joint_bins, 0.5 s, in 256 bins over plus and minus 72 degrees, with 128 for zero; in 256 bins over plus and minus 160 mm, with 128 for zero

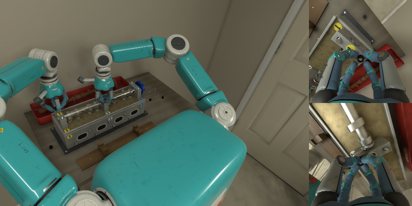R joints 120 34 -93 82 121 -82 143, 469 -36 164, 0 -1 -100, 25 -97 1, 7, tips 0 -10 122, 10 0 122, 0 10 123, -10 0 122. L joints 117 46 -98 78 -61 84 138, 530 150 166, 0 0 -100, 4 100 0, 22, tips 0 18 124, 18 0 123, 0 -17 123, -17 0 123. Torso joints 334. Base. Camera -132 300 732, 52 -57 -64, -66 -74 12

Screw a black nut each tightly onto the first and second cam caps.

128 128 128 128 128 128 132 0 128 128 128 128 128 128 128 128 128 128 128 128 128 128 128 128 128 128 128 44 128 128 128 128 128 128 128 128 128 128 128 128 128 128 128 128
